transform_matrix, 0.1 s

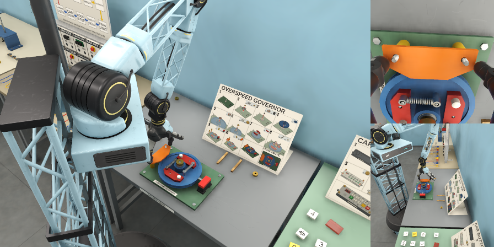R 251 289 83, 0 0 -100, 77 63 0, 120, tips 0 -72 176, 30 121 160, 0 72 178, -30 124 158. Base. Camera 132 -741 1151, 17 73 -66, 97 -22 0
matrix: -0.634 0.773 -0.002 0.251 0.773 0.634 0.002 0.289 0.003 0.000 -1.000 0.083; gripper: 0.120; thumb: 0.000 -0.072 0.176; index: 0.030 0.121 0.160; middle: 0.000 0.072 0.178; ring: -0.030 0.124 0.158
base: 0.000 0.000 0.000

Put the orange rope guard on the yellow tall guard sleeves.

matrix: -0.634 0.773 -0.001 0.251 0.773 0.634 0.002 0.290 0.002 0.001 -1.000 0.087; gripper: 0.121; index: 0.030 0.126 0.157; middle: 0.000 0.071 0.179; ring: -0.030 0.125 0.157
